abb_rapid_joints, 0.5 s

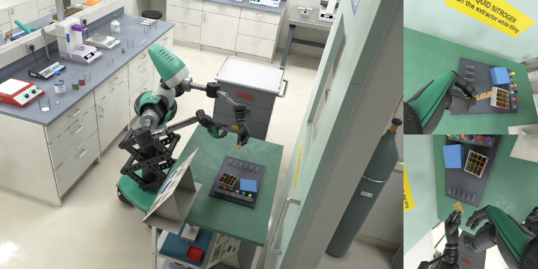R joints 141 84 -103 108 118 -72 144, 527 -276 268, 54 82 -18, 5 -25 -97, 20, tips 15 29 124, 24 64 125, 6 64 126, -10 41 66, -21 39 59. L joints 105 -1 -82 53 94 -56 91, 621 -218 148, -24 -82 -52, -83 -10 55, 0, tips 15 -40 124, 23 -52 125, 7 -53 125, -10 -42 56, -22 -42 51. Torso joints 177. Base. Camera 675 -1906 1386, -14 80 -58, 97 23 9
T_ROB_R: MoveAbsJ [141.0,83.7,-103.3,107.9,117.6,-72.1,144.3], vmax, fine, tool0;
T_ROB_R: g_MoveTo 20.4;
T_ROB_R: Set_thumb [15.0,28.9,124.4];
T_ROB_R: Set_index [23.6,64.5,125.3];
T_ROB_R: Set_middle [5.8,64.2,125.7];
T_ROB_R: Set_ring [-9.7,40.7,65.8];
T_ROB_R: Set_little [-21.4,39.3,59.3];
T_ROB_L: MoveAbsJ [104.6,-1.1,-82.1,53.3,93.9,-56.5,90.6], vmax, fine, tool0;
T_ROB_L: g_MoveTo 0.0;
T_ROB_L: Set_thumb [14.9,-39.7,123.6];
T_ROB_L: Set_index [23.5,-51.7,125.3];
T_ROB_L: Set_middle [6.7,-53.1,124.6];
T_ROB_L: Set_ring [-9.8,-42.2,56.1];
T_ROB_L: Set_little [-22.1,-42.1,51.1];
Set_torso [177.1];
Set_base [0.0,0.0,0.0];

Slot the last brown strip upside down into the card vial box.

T_ROB_R: MoveAbsJ [137.6,81.9,-104.3,106.6,121.1,-66.2,140.8], vmax, fine, tool0;
T_ROB_R: Set_thumb [14.9,28.3,124.5];
T_ROB_R: Set_index [23.4,63.9,126.0];
T_ROB_R: Set_ring [-9.7,40.6,65.2];
T_ROB_R: Set_little [-21.2,39.3,59.3];
T_ROB_L: MoveAbsJ [99.7,9.1,-73.9,66.6,103.9,-57.4,118.1], vmax, fine, tool0;
T_ROB_L: g_MoveTo 0.5;
T_ROB_L: Set_thumb [16.0,-48.9,120.2];
T_ROB_L: Set_index [22.3,-46.0,123.5];
T_ROB_L: Set_middle [5.5,-49.0,122.7];
T_ROB_L: Set_ring [-10.0,-41.5,56.3];
T_ROB_L: Set_little [-21.6,-41.7,51.4];
Set_base [-0.1,0.1,0.0];
